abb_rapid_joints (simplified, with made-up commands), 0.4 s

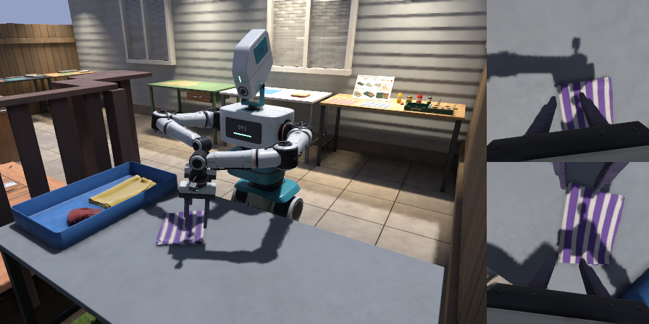R joints 98 16 -99 103 -88 86 45, 410 -33 74, 7 -8 -99, 65 -75 10, 58. L joints 93 22 -95 80 -87 81 99, 540 80 73, 7 -7 -100, 66 -75 10, 58. Torso joints 308. Base. Camera 1266 867 739, -74 -57 -37, -61 79 -1
T_ROB_R: MoveAbsJ [98.4,16.1,-99.4,102.9,-87.8,85.5,45.0], v10, fine, tool0;
T_ROB_R: g_MoveTo 57.6;
T_ROB_L: MoveAbsJ [93.1,22.2,-95.0,79.6,-87.4,81.2,98.5], v10, fine, tool0;
T_ROB_L: g_MoveTo 57.5;
Set_torso [307.7];
Set_base [0.0,0.0,0.0];

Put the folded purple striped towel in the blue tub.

T_ROB_R: MoveAbsJ [98.2,15.0,-99.5,102.9,-88.0,85.5,46.2], v20, fine, tool0;
T_ROB_L: MoveAbsJ [93.9,23.8,-96.5,82.2,-87.0,79.7,99.4], v30, fine, tool0;
Set_torso [306.5];
